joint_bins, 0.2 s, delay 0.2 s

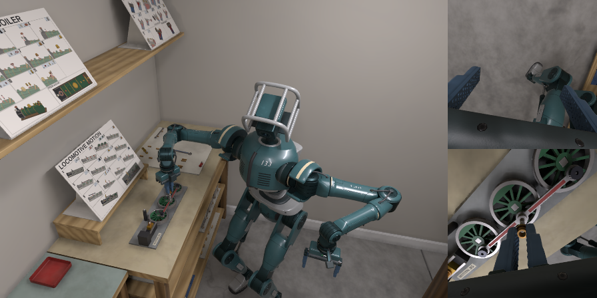R joints 73 70 -64 120 -90 102 -43, 377 -307 106, 0 0 -100, -100 -4 0, 12. L joints 90 122 -101 141 -98 84 -135, 189 420 33, 0 0 -100, 42 -91 0, 110. Torso joints 357. Base. Camera 1050 703 1107, -61 -59 -54, -71 71 2

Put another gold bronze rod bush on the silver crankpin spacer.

126 128 127 128 126 126 128 0 128 128 128 128 128 128 128 255 128 128 128 128
